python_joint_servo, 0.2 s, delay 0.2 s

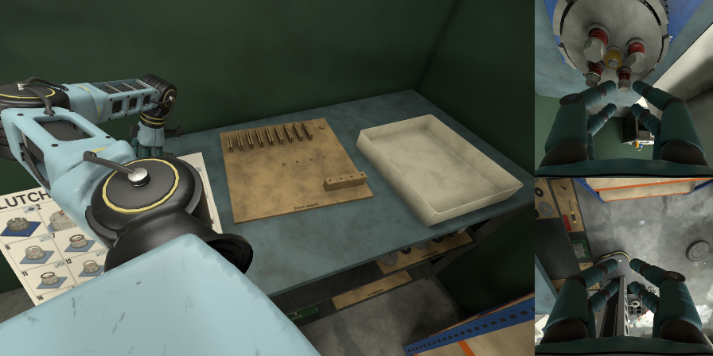R joints 96 64 -85 113 -84 98 -23, 434 -258 273, 0 0 -100, -30 -96 0, 15, tips 19 -16 131, 19 15 131, -19 16 131, -19 -16 131. L joints 87 119 -110 80 -101 92 -124, 55 688 120, -48 -3 -88, 7 -100 0, 21, tips 19 19 131, 19 -18 131, -19 -18 131, -19 18 131. Torso joints 742. Base. Head 58 49. Camera 93 68 640, 34 56 -75, 85 -52 0
right.servo_j([1.675, 1.114, -1.489, 1.969, -1.464, 1.712, -0.406])
right.gripper.move(0.015)
right.move_thumb(0.019, -0.016, 0.131)
right.move_index(0.019, 0.015, 0.131)
right.move_middle(-0.019, 0.016, 0.131)
right.move_ring(-0.019, -0.016, 0.131)
left.servo_j([1.522, 2.070, -1.925, 1.389, -1.758, 1.597, -2.157])
left.gripper.move(0.021)
left.move_thumb(0.019, 0.019, 0.131)
left.move_index(0.019, -0.018, 0.131)
left.move_middle(-0.019, -0.018, 0.131)
left.move_ring(-0.019, 0.018, 0.131)
torso.move(0.742)
base.move(0.000, 0.000, 0.000)
head.move(1.020, 0.850)

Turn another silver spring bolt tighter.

right.servo_j([1.677, 1.115, -1.493, 1.970, -1.464, 1.711, -0.406])
right.move_thumb(0.019, -0.016, 0.130)
right.move_ring(-0.019, -0.015, 0.130)
left.servo_j([1.742, 1.938, -2.099, 0.856, -1.346, 1.756, -1.525])
left.gripper.move(0.012)
left.move_thumb(0.019, 0.014, 0.131)
left.move_index(0.019, -0.013, 0.131)
left.move_middle(-0.019, -0.014, 0.131)
left.move_ring(-0.019, 0.013, 0.131)
head.move(1.019, 0.850)
